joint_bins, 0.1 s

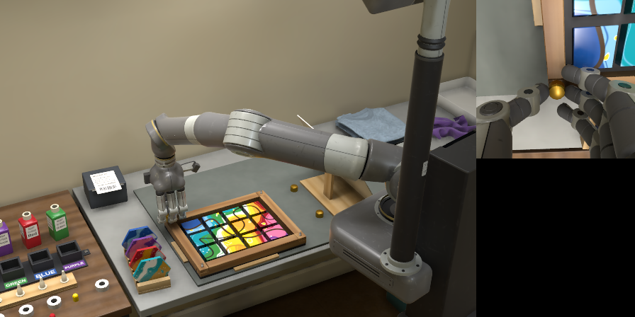R joints -46 76 -50 63 35 75 173, 714 257 67, 0 0 -100, -95 32 0, 20, tips 0 -21 176, 30 16 177, 0 22 179, -30 14 177. Torso joints 839. Base. Camera -825 1214 1363, 67 -53 -52, -63 -78 -1

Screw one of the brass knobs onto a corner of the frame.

128 128 128 128 128 128 128 8 128 126 128 128 127 128 128 130 129 128 128 128 128 128 128 128
